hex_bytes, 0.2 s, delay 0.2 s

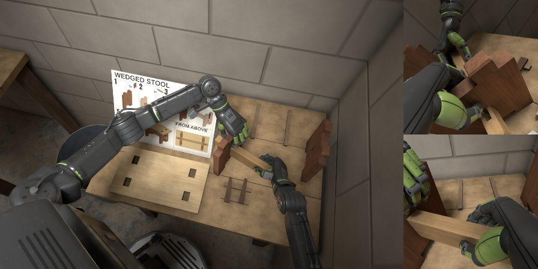R 185 918 341, -53 77 37, 57 0 82, 20, tips 17 35 123, 23 70 125, 4 70 124, -12 82 122, -28 84 109. L 80 877 428, 2 99 -10, -73 9 67, 17, tips 20 -37 123, 23 -70 125, 4 -68 123, -12 -81 122, -27 -82 109. Base. Camera 1036, -2 89 46, 100 2 0

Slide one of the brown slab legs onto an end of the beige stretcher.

7FF80A7F77EA7EA7F9C347F375783480085B80D7FF85B81A80081C80080081A800800800800800800800F90800800800800800800800800800800800800800800800800800800
